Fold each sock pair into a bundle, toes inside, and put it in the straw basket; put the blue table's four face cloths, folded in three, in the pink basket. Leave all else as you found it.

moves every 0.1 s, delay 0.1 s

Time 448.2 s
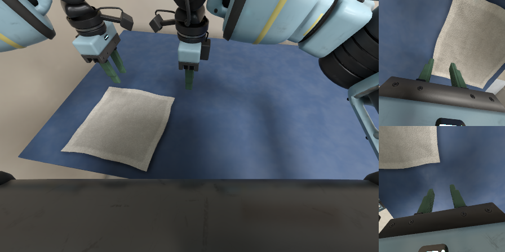C561 R503570330498600498512502599039e574527301 L446570337502600498488498401039e390529285 E500561

R476515503499503500500 L476515510500503501500
R476514503500503499500 L477514510500503501500
R476514503500503499500 L477514509500503501500
R476514503 L477514509500503501500
R477514502500502500500 L478513509500503500500
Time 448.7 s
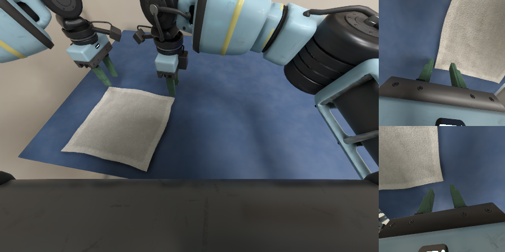C561 R490578331499600497517503598039e560530301 L433578342500600497483497402039e387533283 E500561

R486508501500502500500 L486508506
R495503501
hold
hold
R501506499 L502507501e502499502
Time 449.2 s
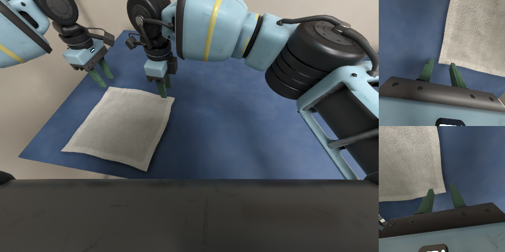C561 R483582332499600497520504598039e553532300 L427582345500600497480497402039e385535282 E500561

R501513499 L504513501
R501515499 L504515501
R501513500 L503514500
R500511500 L502511500
R500510500 L501509500
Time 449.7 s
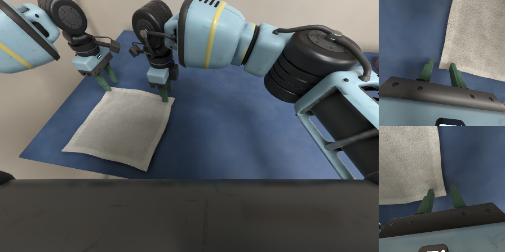C561 R484588332499600497520504598039e554535301 L429588345500600497480497402039e386537282 E500561

R500508500 L500508500
R500506500 L500507500
R500504500 L500504500
hold
hold
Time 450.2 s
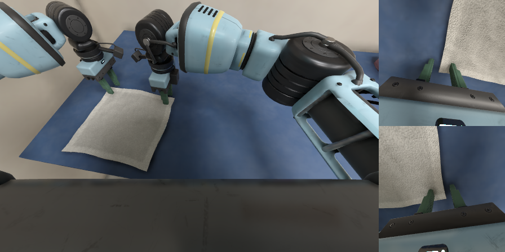C561 R484591332499600497520504598039e554537301 L429591345500600497480497402039e386538282 E500561

hold
R500502500500500500495 L500502500500500500495
R500502499 L499502499
R500502498500500500493 L499502498500500500494
R500502497 L499502497
R500502497500500500492 L499502496500500500495
